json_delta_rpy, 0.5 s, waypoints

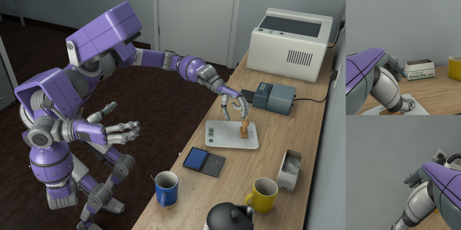R 438 -241 382, 44 90 8, 90 -44 -3, 96, tips 15 -12 123, 21 106 124, 4 106 125, -13 107 122. L 650 212 126, 40 -52 -75, -91 -11 -40, 46, tips 15 -16 124, 23 -77 126, 6 -77 125, -10 -40 66. Camera 864 -806 928, -34 71 -62, 90 43 0

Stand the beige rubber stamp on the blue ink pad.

{"right": {"position": {"x": 0.1, "y": 0.0, "z": 0.2}}, "left": {"position": {"x": 16.5, "y": 49.9, "z": -5.7}, "rotation": {"roll": 3.5, "pitch": -2.7, "yaw": 4.7}, "thumb": {"thumb_x": 0.2, "thumb_y": 0.2, "thumb_z": 0.0}, "index": {"index_x": 0.1, "index_y": -0.1, "index_z": 0.0}, "middle": {"middle_x": 0.0, "middle_y": 0.1, "middle_z": 0.0}, "ring": {"ring_x": 0.0, "ring_y": -0.4, "ring_z": -0.4}}}
